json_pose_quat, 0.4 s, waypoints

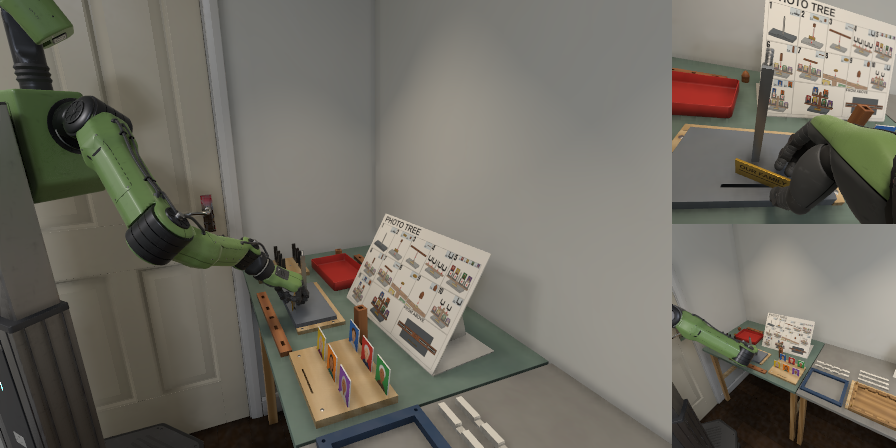R 346 -464 55, 32 14 -94, 40 -91 0, 20, tips 15 29 124, 23 64 125, 6 64 125, -10 40 66. Base. Camera -453 -1003 558, 86 42 -28, 43 -90 -3
{"arm": {"position": [0.346, -0.464, 0.055], "rotation": [0.037, -0.963, -0.203, -0.171], "gripper": 0.020, "thumb": [0.015, 0.029, 0.124], "index": [0.023, 0.064, 0.125], "middle": [0.006, 0.064, 0.125], "ring": [-0.010, 0.040, 0.066]}, "base": [0.000, 0.000, 0.000]}

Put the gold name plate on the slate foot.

{"arm": {"rotation": [0.035, -0.963, -0.203, -0.172], "gripper": 0.010, "thumb": [0.015, 0.034, 0.124], "index": [0.023, 0.058, 0.125], "middle": [0.006, 0.060, 0.125]}}
